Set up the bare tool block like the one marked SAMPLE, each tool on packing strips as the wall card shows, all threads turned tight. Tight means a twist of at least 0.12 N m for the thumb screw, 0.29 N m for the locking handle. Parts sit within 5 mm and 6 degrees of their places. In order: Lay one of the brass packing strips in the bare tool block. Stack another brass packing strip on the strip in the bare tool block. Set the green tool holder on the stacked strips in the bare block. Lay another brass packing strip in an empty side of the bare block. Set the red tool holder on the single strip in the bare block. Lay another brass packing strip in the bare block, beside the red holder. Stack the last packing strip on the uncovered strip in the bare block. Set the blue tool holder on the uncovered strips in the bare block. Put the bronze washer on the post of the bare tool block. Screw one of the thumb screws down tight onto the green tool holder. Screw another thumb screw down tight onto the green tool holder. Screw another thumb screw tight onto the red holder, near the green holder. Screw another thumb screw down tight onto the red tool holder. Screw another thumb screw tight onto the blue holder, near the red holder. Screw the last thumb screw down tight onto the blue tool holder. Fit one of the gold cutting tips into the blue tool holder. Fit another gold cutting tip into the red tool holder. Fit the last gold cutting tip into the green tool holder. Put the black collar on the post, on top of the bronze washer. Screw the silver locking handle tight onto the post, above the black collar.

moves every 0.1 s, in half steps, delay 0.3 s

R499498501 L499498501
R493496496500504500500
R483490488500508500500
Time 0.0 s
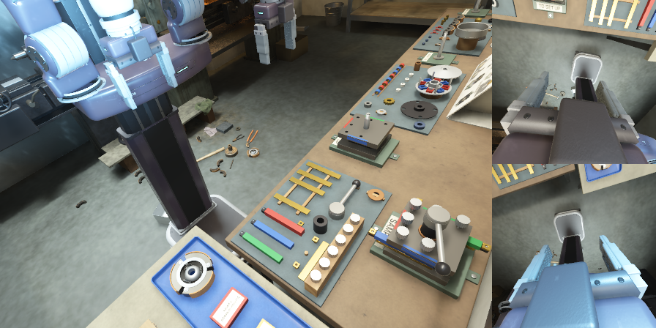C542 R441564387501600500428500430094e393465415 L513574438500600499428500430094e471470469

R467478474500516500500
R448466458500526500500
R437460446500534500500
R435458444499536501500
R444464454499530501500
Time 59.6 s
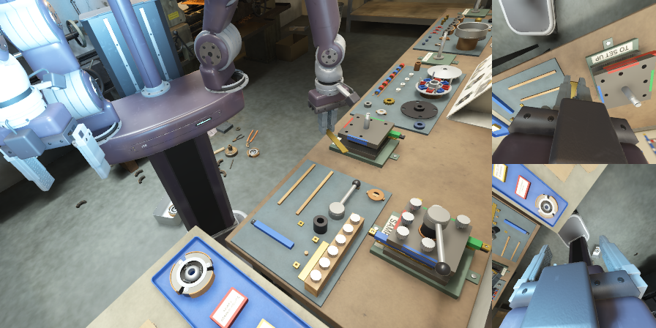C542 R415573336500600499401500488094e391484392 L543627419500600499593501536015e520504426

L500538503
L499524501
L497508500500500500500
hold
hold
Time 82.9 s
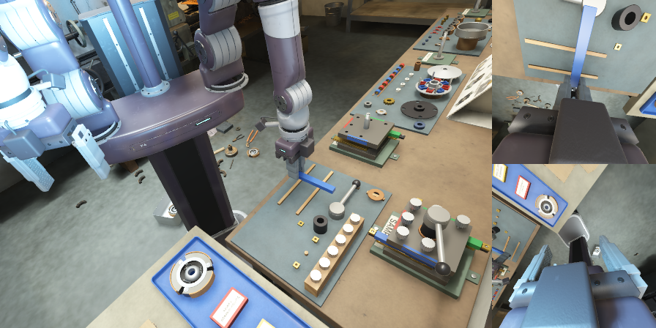C542 R415573335501600500401501488094e391484392 L519633387500600499434499425016e508508401

L569500598
L562500593501500499500
L549502580
L537502564
L525502543
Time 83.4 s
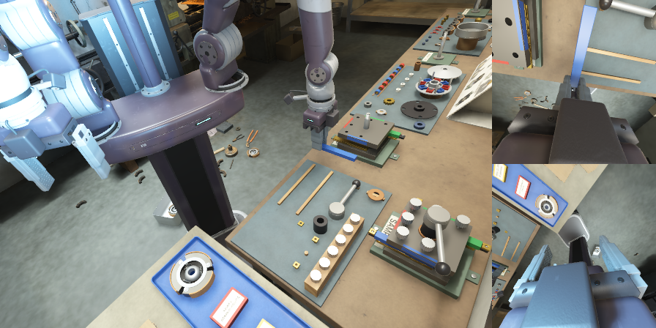C542 R415573335501600500401500488094e391484392 L537633410500600500434499425016e519508416

L514502526
L505500511
L501498504
hold
hold
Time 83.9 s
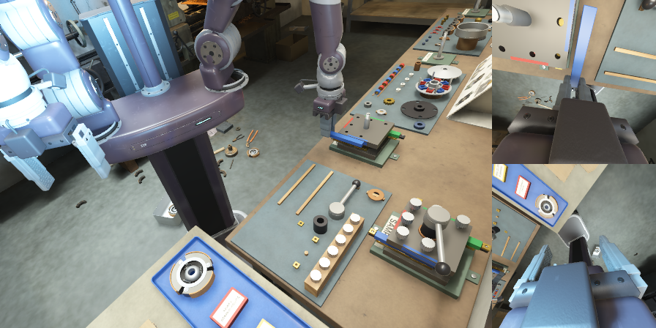C542 R415573336500600499401500488094e391484392 L544634423500600500434500425016e525509427

L501514499
L504528499
L506530500
L508522503499500499500
L515510513
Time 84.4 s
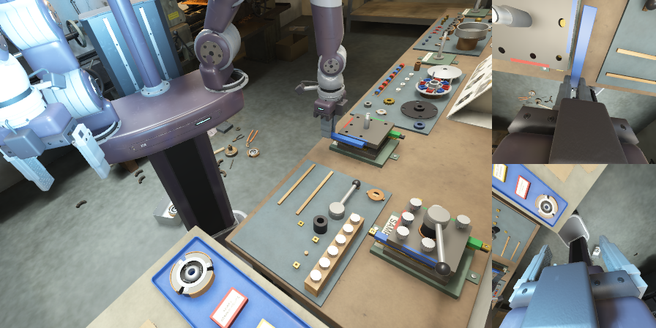C542 R415573336500600499401500488094e391484392 L545636423500600501434500425016e527511427

L518502522
L519498523
L515500519
L508500511
L504500504
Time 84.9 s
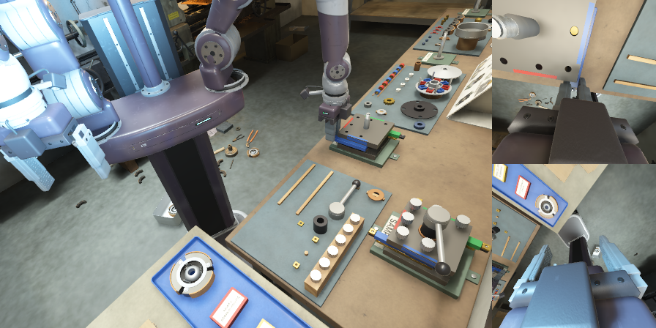C542 R415573336500600499401500488094e391484392 L549641426500600500434500425016e531516429

hold
hold
hold
L499500501500500500510
hold
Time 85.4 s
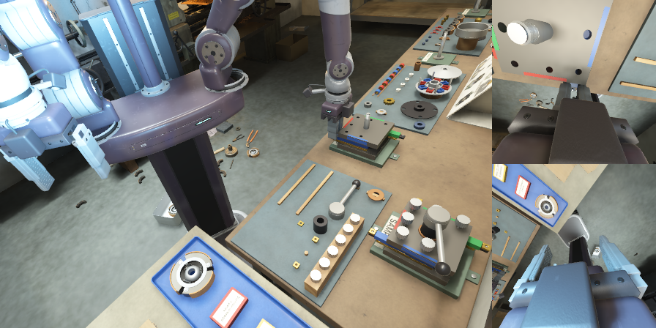C542 R415573336500600499401500488094e391484392 L551641428500600500434500425016e533517431

L497496500
L497480500
L497464500
L497454500
L499452499
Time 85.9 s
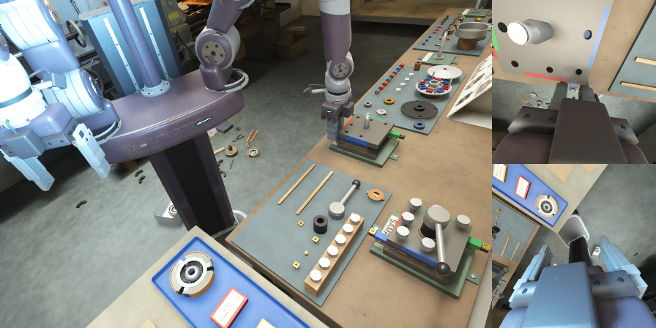C542 R415573336500600499401500488094e391484392 L551641428500600500434500425026e533517431

L502460487
L505470470
L510484441500502503500
L517494414500504500530
L522504396500506500500
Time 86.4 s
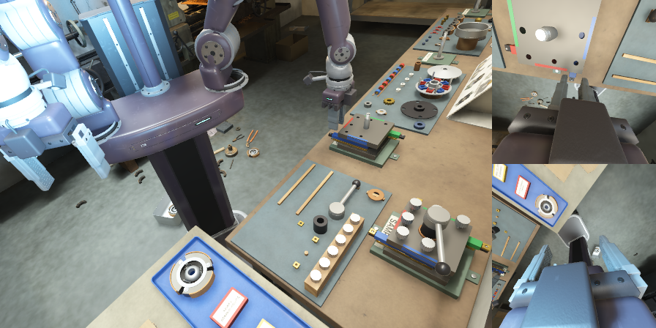C542 R415573336500600499401500488094e391484392 L552630426501600500434500425026e526508431

L523510389
L523518389499504499500
L523524389499504499500
L521526391497504500500
L519528399497504500500
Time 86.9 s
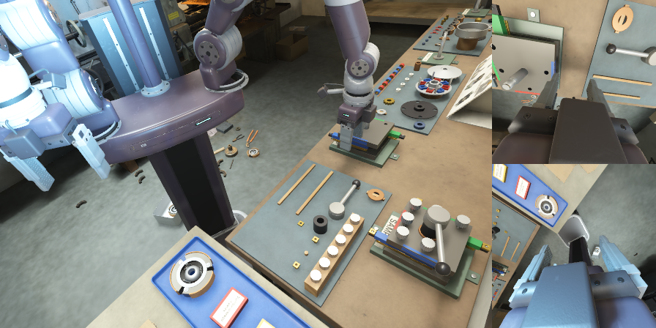C542 R415573335500600499401500488094e391484392 L557630401500600501431501428056e526511417

L517528417
L513528435499502499500
L508522456
L505518473497502500500
hold
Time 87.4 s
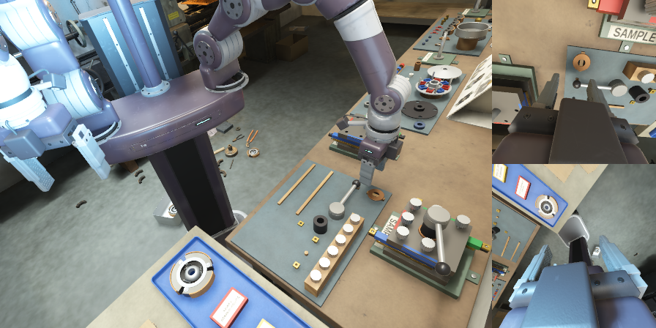C542 R415573335500600499401500488094e391484392 L563638374500600501429500430056e529526399

L500502497
L499498501499500499500
hold
hold
L501510501
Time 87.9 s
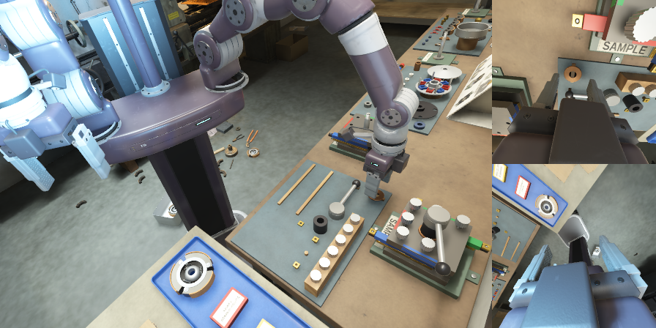C542 R415573336500600499401500488094e391484392 L564641370500600500428500431056e529530397

L503522503
L503528503500502500500
L501524501
L499518501
L497514500
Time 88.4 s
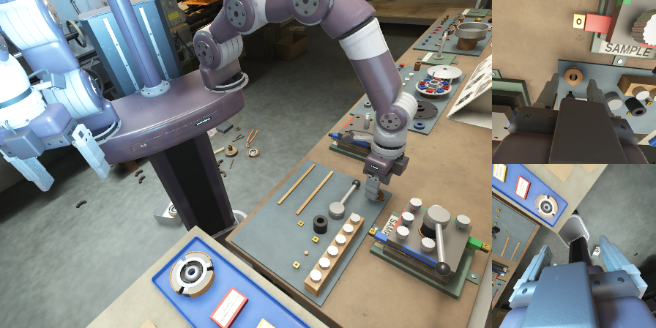C542 R415573335500600499401500488094e391484392 L565644370500600500428500431056e530532397

L497508500
L499502501500500500460
L499500501500500500460
L499498501499500499460
L499498501499500499490
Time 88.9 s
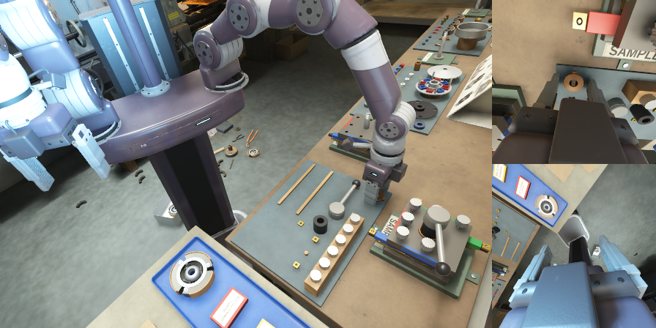C542 R415573335500600499401500488094e391484392 L565649370500600500427500431056e531536396

L499498501500500500490
L499498501500500500490
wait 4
L499480501
L499462504
L500446517500496500500
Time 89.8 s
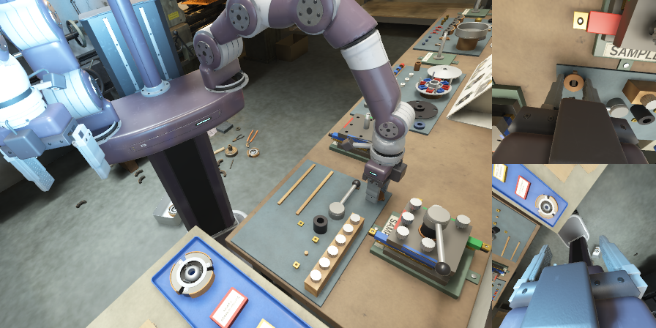C542 R415573335500600499401500488094e391484392 L565649371500600500427500431039e531536396

L504436535500490500500
L510428571501480501500
L515426602501474501500
L517426622501468501500
L519430629503466500500
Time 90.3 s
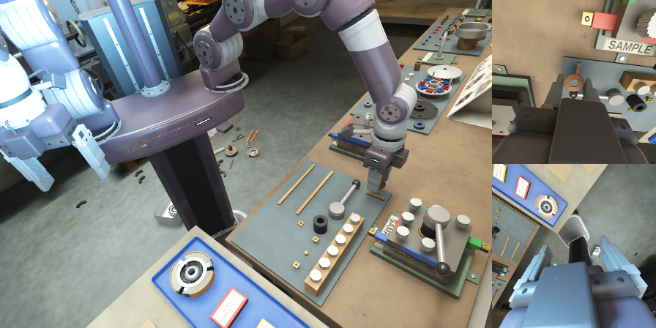C542 R415573335500600499401500488094e391484392 L565639374501600499430500429039e530527400

L517440628503468500500
L516452618503470500500
L514468598501474501500
L511484578501480501500
L507496554503486500500
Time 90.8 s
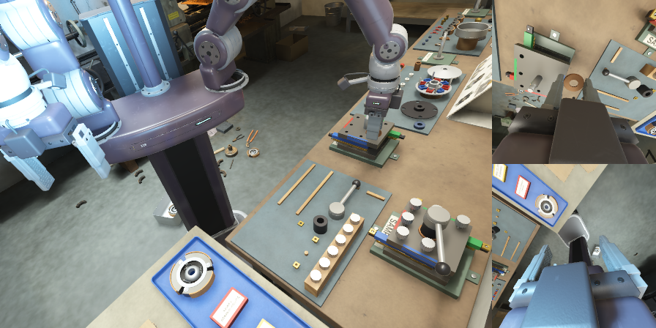C542 R415573336500600499401500488094e391484392 L570620405500600499452499412039e527510421

L504504533501492499500
L501504516501496499500
hold
hold
hold
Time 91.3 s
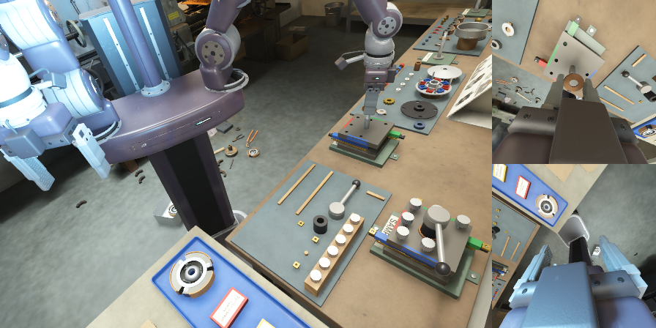C542 R415573336500600499401500488094e391484392 L573617423500600500467500406039e528507431

hold
L497506500
L499514499
L499518499
L499518501
L499518501
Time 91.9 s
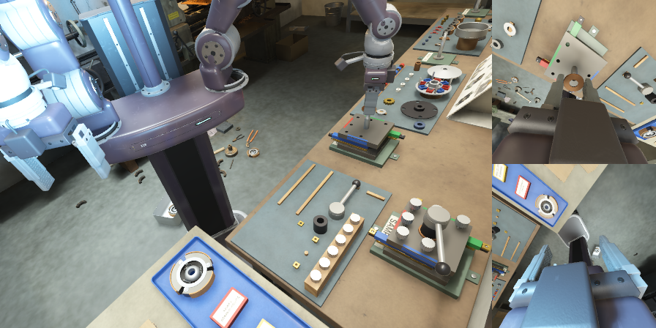C542 R415573336500600499401500488094e391484392 L573618424500600500468500405039e528508431

L497520500
L497524500
L497528500
L497530500
L497530500
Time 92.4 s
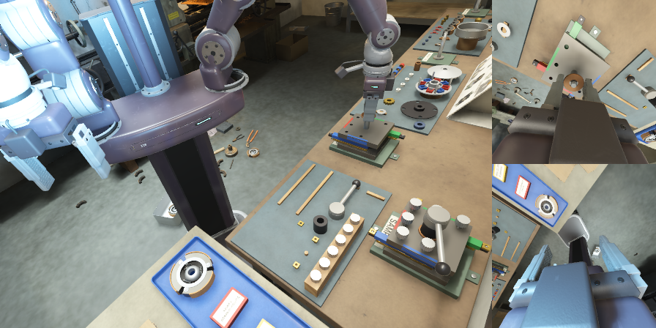C542 R415573336500600499401500488094e391484392 L573624424500600500468500405039e531511431

L499524501
L499516501
L497510500
L497504500
hold
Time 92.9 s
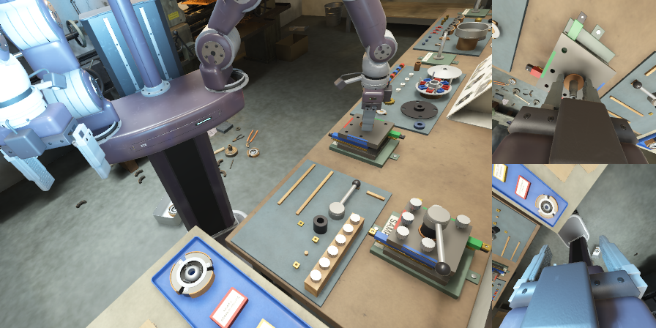C542 R415573336500600499401500488094e391484392 L573632424500600500468500405039e535517430

hold
hold
hold
L497498500
hold
hold
L497498500500500500510
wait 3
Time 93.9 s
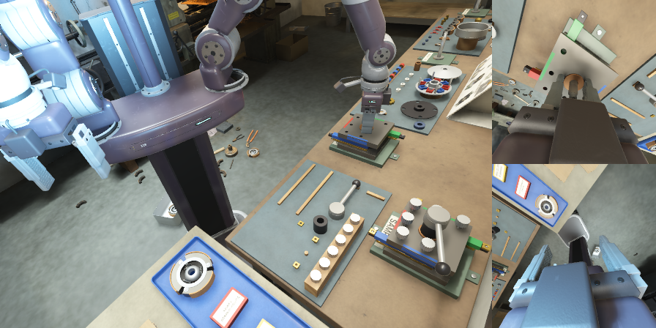C542 R415573336500600499401500488094e391484392 L573634423500600500468500405039e535518430

L497488500
L497472500
L499456501
L497444503
L493440493500498500500
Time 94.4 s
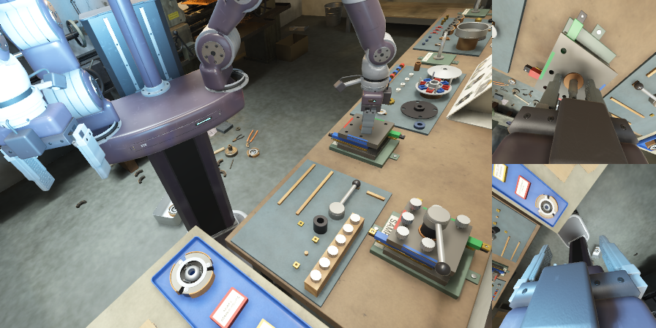C542 R416573336500600499401500488094e391484392 L573632423500600500468500405049e535517430

L488444479500492500500
L478456451500486500500
L468470420500476500500
L458486396501470501489
L451500383500466500500
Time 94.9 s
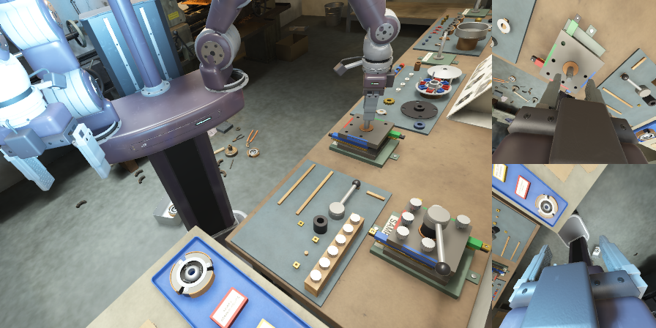C542 R415573336500600499401500488094e391484392 L572618420501600500472500404049e528508430

L450512379499464501500
L450522379499464501500
L450530379497466500500
L450536379499466499500
L451538380499464499500
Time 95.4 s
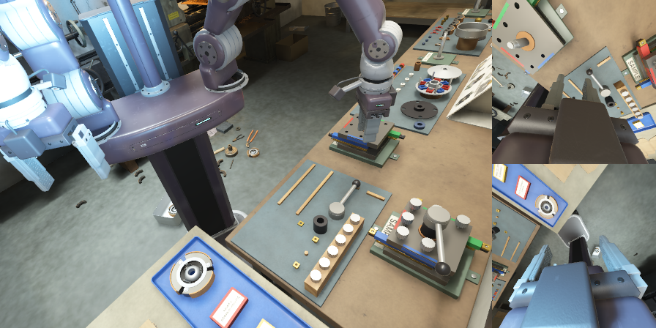C542 R415573335500600499401500488094e391484392 L561617391500600501501501400038e521507415

L453540384497466500500
L457540400497470500500
L465538420497476500500
L476534440497484500500
L484528463497490500500
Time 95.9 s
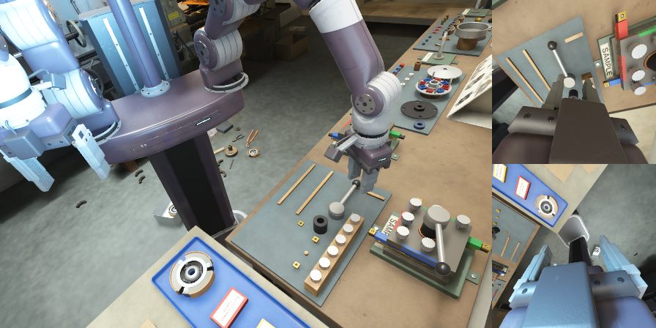C542 R415573335500600499401500488094e391484392 L548627359500600501531501405038e517517395

L490518481497494500500
L496508493
hold
hold
hold
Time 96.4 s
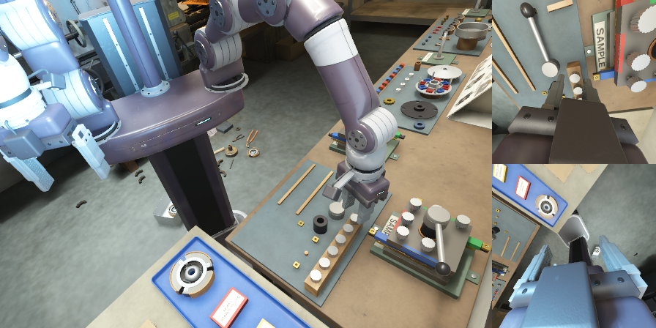C542 R415573335500600499401500488094e391484392 L544635347500600500542500409038e515527385

hold
hold
L501498501
hold
L500498503
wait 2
L499508501
L500518500
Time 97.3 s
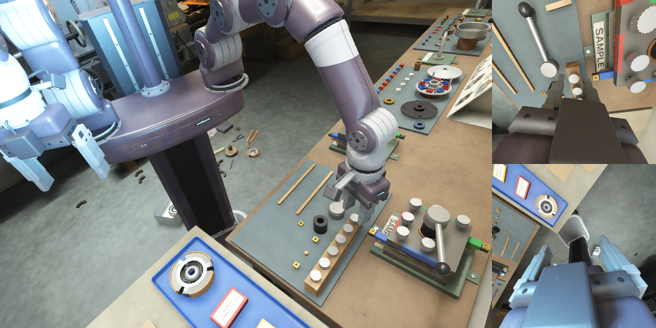C542 R415573335500600499401500488094e391484392 L544635347500600500542500409038e515527385

L500522500500498500500
L499522501
L499516501
L497512503
L499506501
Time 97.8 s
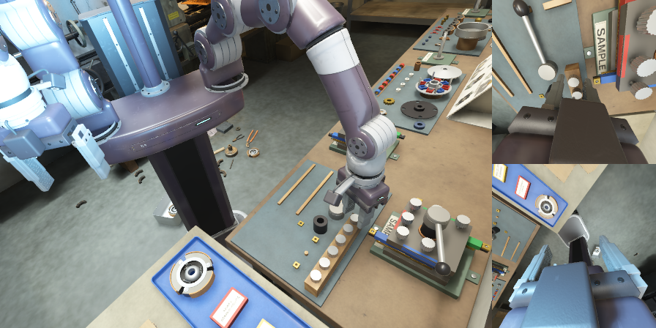C542 R415573335500600499401500488094e391484392 L544639347500600500543500410038e516529384

L499502501500500500462
hold
hold
hold
hold
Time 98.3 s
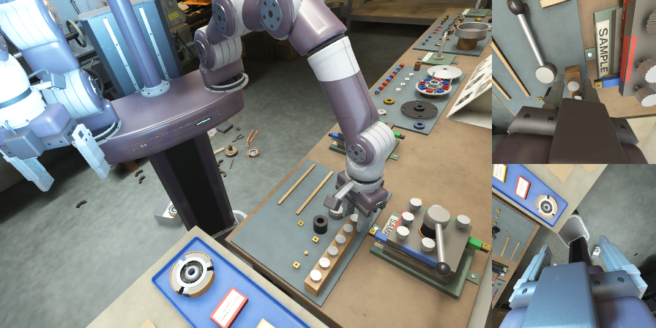C542 R415573335500600499401500488094e391484392 L544641347500600500543500410021e516532384

hold
L499480501
L499462501
L499448501
L501442504500498500500
L507446516500490500500
L515454530500476500500
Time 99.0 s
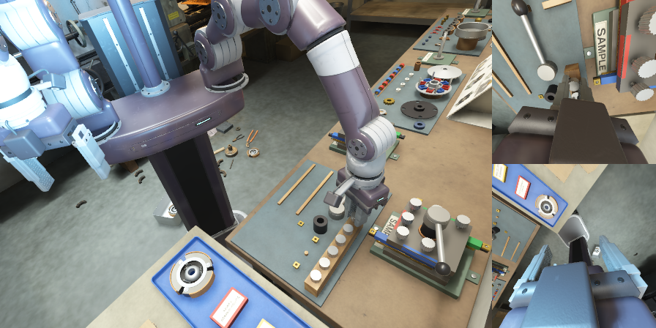C542 R415573335500600499401500488094e391484392 L544638347500600500543500410021e515529385

L530462557500452500500
L546468583501430499500
L555474600501416499500
L559480607501410501500
L559484607501408501500
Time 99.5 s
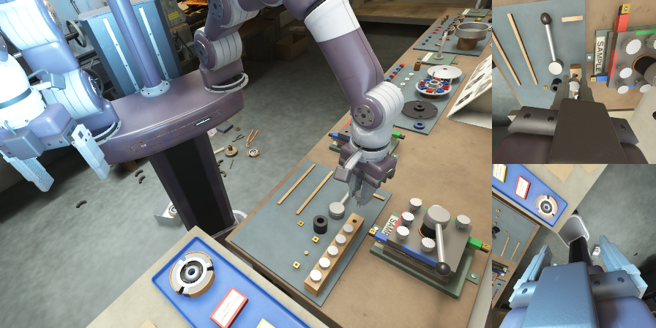C542 R415573335500600500401500488094e391484392 L548625354500600499560499420021e515519392

L559488607503408500500
L560492609503408497500
L560498609503408497500
L559500607501406499500
L559500607503408500500
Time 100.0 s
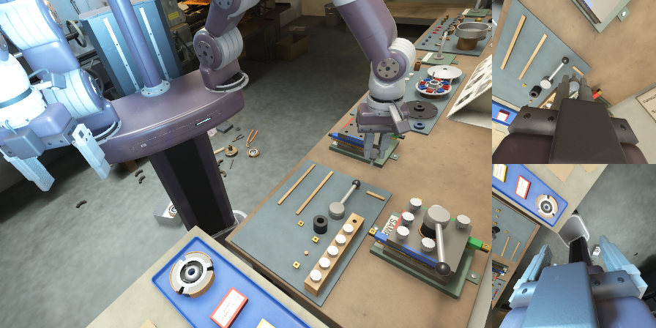C542 R415573336500600499401500488094e391484392 L563620381499600499599501489021e523512408

L556502604503412500500
L553504596501418499500
L545506582501430499500
L534506564503446497500
L522504543503464497500
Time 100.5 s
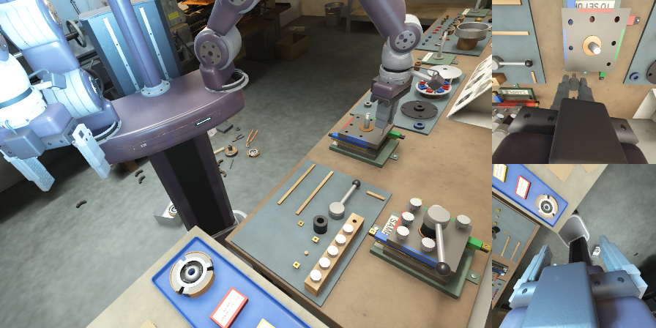C542 R415573336500600499401500488094e391484392 L579620410499600499574501568021e532514424

L512502524501478499500
L505502511500488500500
hold
hold
hold
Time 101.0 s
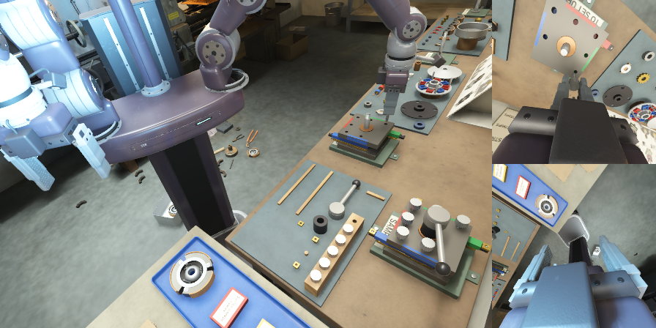C542 R415573336500600499401500488094e391484392 L588622425500600500537500593021e537518432

hold
hold
L496496499
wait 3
L496504501
L496510501
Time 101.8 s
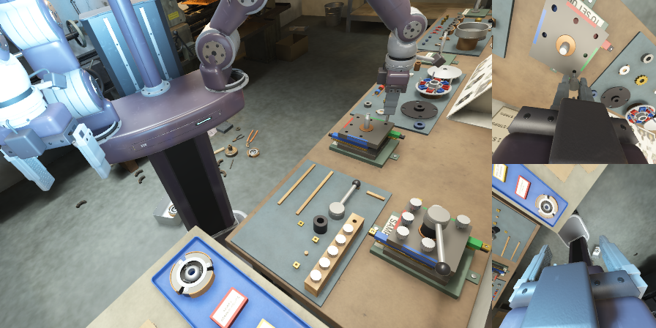C542 R416573336500600499401500488094e391484392 L588622425500600500535500594021e537518432

L496510501
L499508501
L499510501
L497508500
L497504500
hold
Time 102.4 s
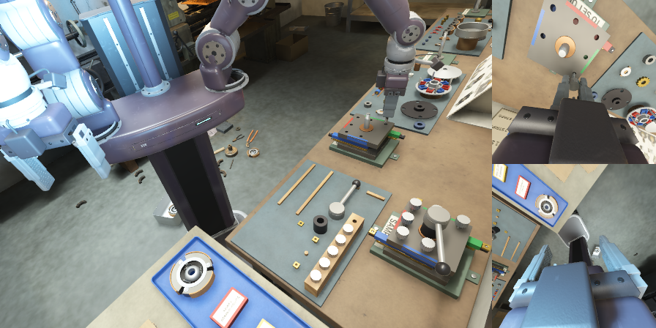C542 R416573336500600499401500488094e391484392 L588625425500600500535500594021e538519432

hold
hold
L497506500
L497514500
L497514500
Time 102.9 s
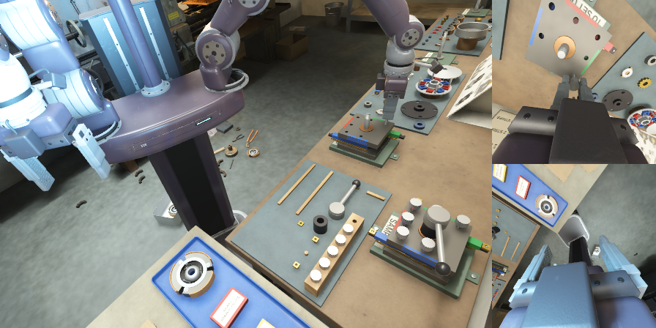C542 R415573336500600499401500488094e391484392 L588626425500600500535500594021e538520432

L499508501500508500500
L497502500500550500500
L497498500500594500500
L497498500500616500500
L497498500499620499500
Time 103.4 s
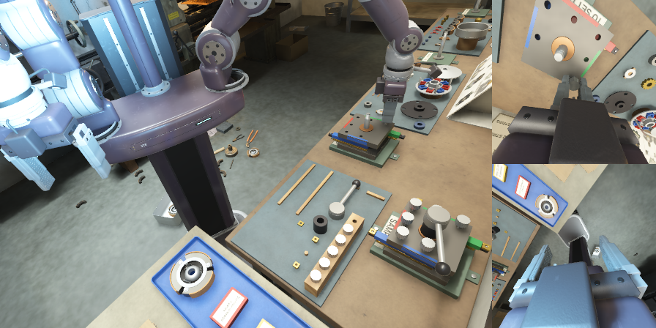C542 R415573336500600499401500488094e391484392 L588629425500600500549500587021e539522432

L497498500499620501500
L497498500499622501500
L497498500499622501500
L497498500499620501500
L497498500499620501500
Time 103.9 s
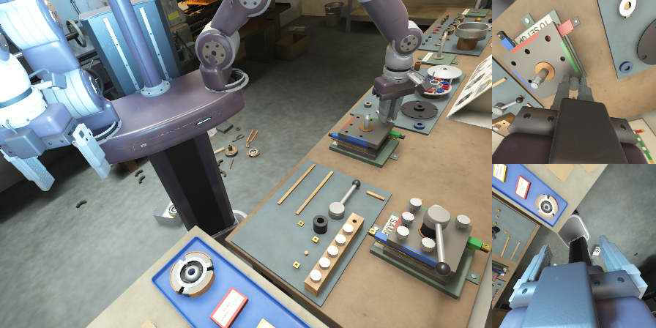C542 R415573336500600499401500488094e391484392 L588629425500600500600500507020e539523432

L497498500499620501500
L497498500499620501500
L497498500499620501500
L497498500499620501500
L497498500499620501500
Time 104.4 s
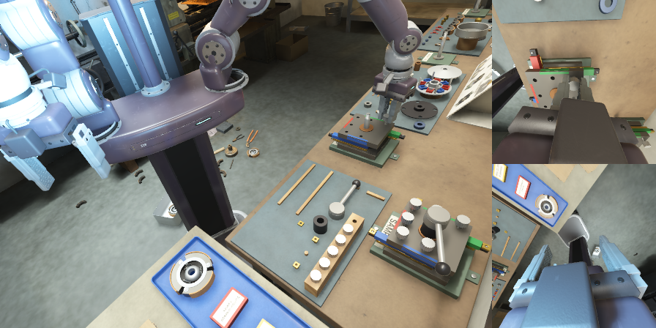C542 R415573336500600499401500488094e391484392 L588629425500600500550500413020e539522432

L497498500500622500500
L499498499500622500500
L499498499499620501500
L499498499497620500500
L499498499497620500500
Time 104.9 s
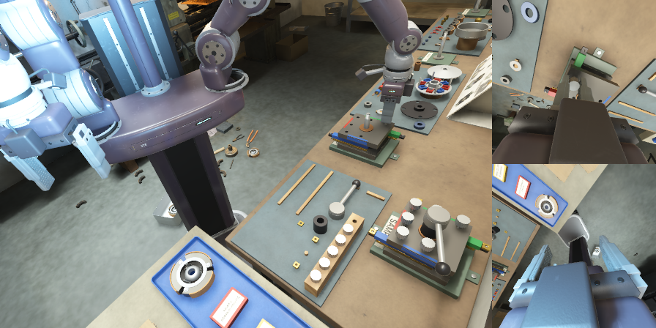C542 R415573336500600499401500488094e391484392 L588629425500600500443500418020e539523432

L499498499499620501500
L497498500500620500500
L497498500499620501500
L497498500499622501500
L497498500499622501500
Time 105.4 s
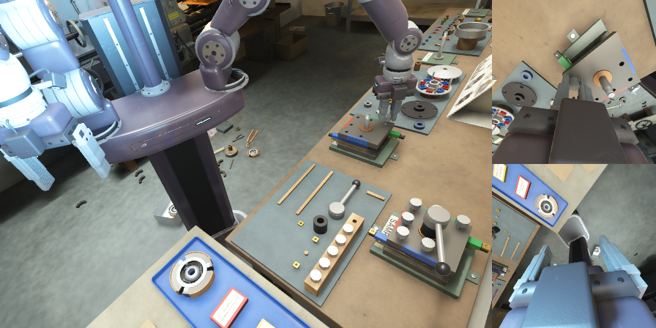C542 R415573336500600499401500488094e391484392 L588629425500600500401500515020e539523432

L497498500500620500500
L496498499497612500510
L497498500499570501506
L497498500500526500500
hold
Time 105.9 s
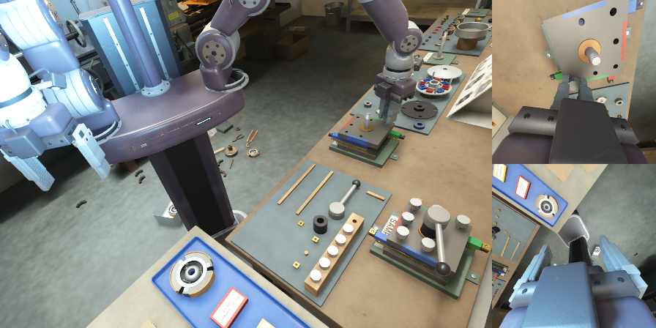C542 R415573336500600499401500488094e391484392 L588630425500600500471500596020e539523432

hold
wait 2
L497496500500450500500
L497496500500400500500
L497496500501380499500
L497498500501380499500
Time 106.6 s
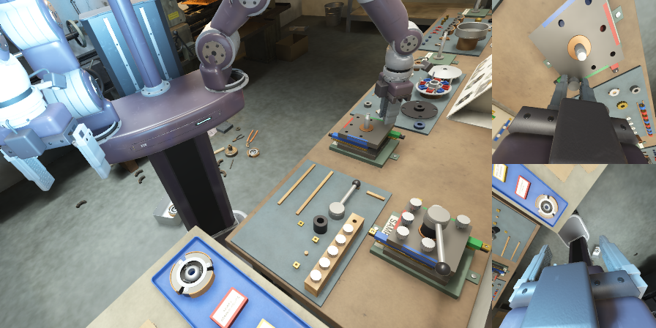C542 R415573336500600499401500488094e391484392 L588630425500600500491500600026e539523432

L497498500500380500500
L499498501500380500500
L499498501501380499500
L496496501501380499500
L496496501500378500500
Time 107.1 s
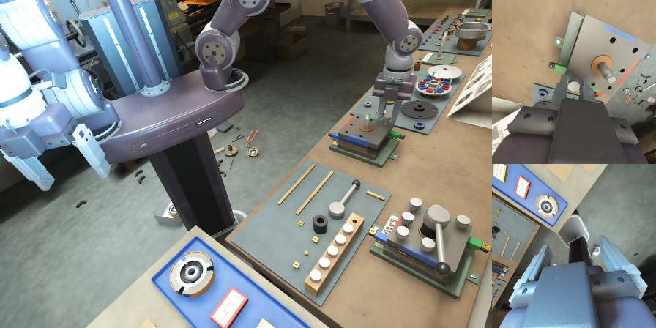C542 R415573336500600499401500488094e391484392 L588629425500600500410500544026e539523432

L497498500500378500500
L497498500501380501500
L497498500501380501500
L497498500501380499500
L497498500501380499500
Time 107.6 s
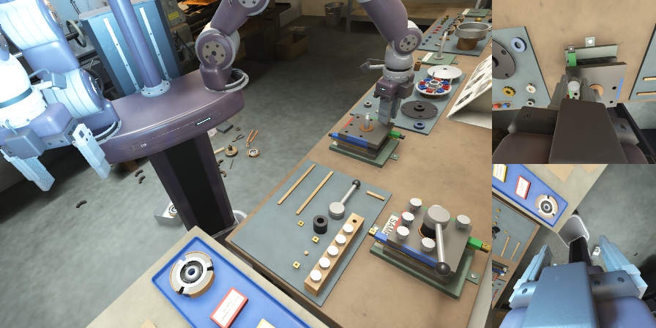C542 R415573336500600499401500488094e391484392 L588629425500600500429500429026e539523432

L497496500501380499500
L499496501500380500500
L499496501500380500500
L499498501501380499500
L497498500501380499500
